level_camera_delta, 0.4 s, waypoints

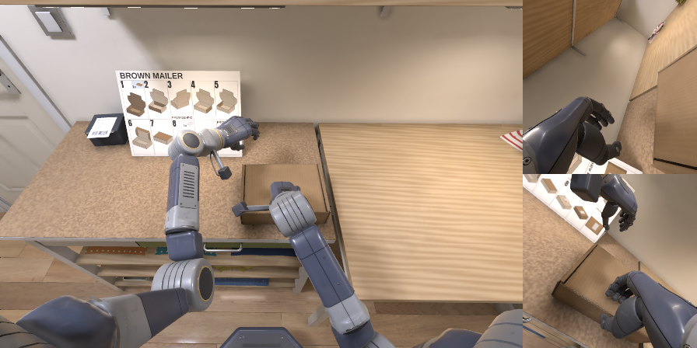R 43 589 348, 0 100 7, 1 -7 100, 33, tips 15 26 123, 21 74 126, 3 74 124, -13 75 121, -27 74 109. L -43 529 557, 20 83 52, -75 48 -46, 35, tips 15 -23 124, 21 -71 125, 4 -74 125, -13 -73 122, -27 -74 109. Base. Head 0 51. Camera 1479, 0 78 63, 100 0 0

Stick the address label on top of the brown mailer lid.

R526431510501466496492t500501501i500491500m501493501r500491500l500493500 L472460489516455476494t500498500i500501500m500502499r500501500l500501500 B500500500 E500499
